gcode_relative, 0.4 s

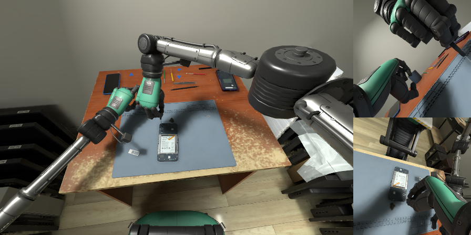R 480 61 847, 13 -15 -98, -93 33 -17, 0, tips 17 37 124, 21 50 122, 4 48 119, -9 33 67, -19 34 62. L 578 161 825, 73 -24 -63, -54 37 -76, 10, tips 17 -29 107, 18 -65 108, 7 -44 74, -10 -41 65, -21 -40 59. Base. Head 0 44. Camera 148 0 1258, 60 0 -80, 0 -100 0

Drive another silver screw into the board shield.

T1 G91 G1 X0.0 Y-0.3 Z-1.5 A0.3 B0.0 C7.1 S0.0
T2 G91 G1 X0.0 Y0.0 Z0.0 A0.0 B0.0 C0.0 S10.2
